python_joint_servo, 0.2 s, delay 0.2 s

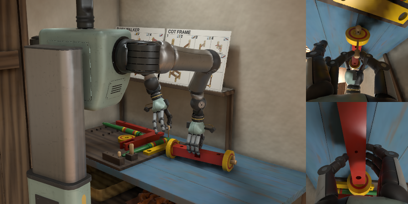R joints 85 19 -124 65 -54 10 -39, 620 -192 75, 2 1 -100, -100 2 -2, 39, tips 0 -29 145, 23 28 146, 0 27 146, -23 27 146. L joints 88 13 -114 68 -45 19 -29, 622 -26 165, 0 -41 -91, 100 -2 1, 9, tips 0 14 144, 23 -77 145, 0 -12 146, -23 -77 145. Torso joints 826. Base. Camera -1015 -947 731, 83 51 -23, 52 -85 0
right.servo_j([1.491, 0.336, -2.160, 1.130, -0.950, 0.168, -0.675])
right.gripper.move(0.039)
right.move_thumb(0.000, -0.029, 0.145)
right.move_index(0.023, 0.028, 0.146)
right.move_middle(0.000, 0.027, 0.146)
right.move_ring(-0.023, 0.027, 0.146)
left.servo_j([1.539, 0.221, -1.981, 1.188, -0.789, 0.331, -0.509])
left.gripper.move(0.009)
left.move_thumb(0.000, 0.014, 0.144)
left.move_index(0.023, -0.077, 0.145)
left.move_middle(0.000, -0.012, 0.146)
left.move_ring(-0.023, -0.077, 0.145)
torso.move(0.826)
base.move(0.000, 0.000, 0.000)

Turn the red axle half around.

right.servo_j([1.492, 0.339, -2.160, 1.132, -0.949, 0.168, -0.675])
right.gripper.move(0.025)
right.move_thumb(0.000, -0.005, 0.136)
right.move_index(0.023, 0.014, 0.143)
right.move_middle(0.000, 0.014, 0.142)
right.move_ring(-0.023, 0.014, 0.143)
left.servo_j([1.484, 0.169, -2.007, 1.083, -0.754, 0.347, -0.555])
left.gripper.move(0.000)
left.move_thumb(0.000, -0.003, 0.136)
left.move_middle(0.000, 0.015, 0.131)
